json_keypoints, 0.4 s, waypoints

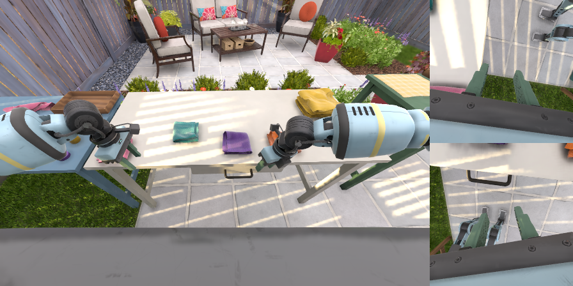R 441 -192 864, 5 18 -98, 35 -93 -15, 45. L 439 289 911, 0 -17 -99, -100 1 0, 45. Base. Head 0 52. Camera 162 0 1361, 62 0 -78, 0 -100 0
{"right": {"points": [434.6, -213.2, 982.1, 429.7, -161.8, 869.0, 452.4, -222.2, 859.4]}, "left": {"points": [438.8, 309.7, 1029.6, 406.6, 289.4, 911.3, 471.5, 288.9, 911.5]}, "base": [0.0, 0.0, 0.000], "head": [-0.001, 0.899]}

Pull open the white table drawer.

{"right": {"points": [408.2, -174.7, 963.5, 407.0, -144.7, 843.3, 448.3, -191.2, 847.4]}, "left": {"points": [438.8, 309.7, 1029.4, 406.6, 289.3, 911.1, 471.4, 288.8, 911.3]}, "head": [0.001, 0.898]}
